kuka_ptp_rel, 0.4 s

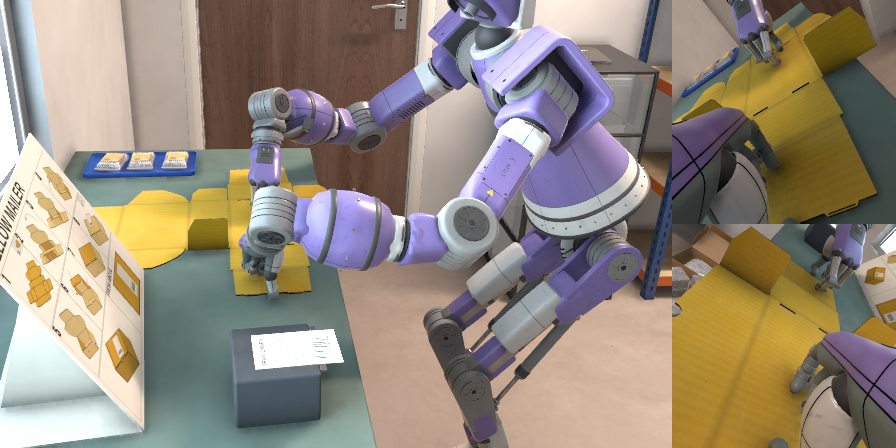R joints 74 19 -35 91 63 -87 -39, 532 -29 819, 2 -3 -100, 18 98 -2, 29, tips 16 16 107, 16 77 106, 6 44 75, -10 40 66. L joints 76 42 -26 70 88 -90 -71, 557 273 820, 1 -7 -100, -17 98 -7, 31, tips 15 -14 108, 16 -77 107, 6 -44 74, -10 -40 66. Torso joints 356. Base. Camera 613 1393 1480, -14 -89 -44, -99 14 2

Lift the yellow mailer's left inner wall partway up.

R: PTP_REL {A1 -0.02, A2 0.05, A3 0.03, A4 0.08, A5 0.03, A6 -0.02, A7 0.01}
R: GRIP(36.7)
R: SET_thumb({thumb_x -0.1, thumb_y 1.1, thumb_z 0.0})
L: PTP_REL {A1 0.66, A2 0.28, A3 2.75, A4 -3.27, A5 8.25, A6 -1.62, A7 -1.52}
L: GRIP(26.7)
L: SET_thumb({thumb_x 1.2, thumb_y -2.5, thumb_z -2.0})
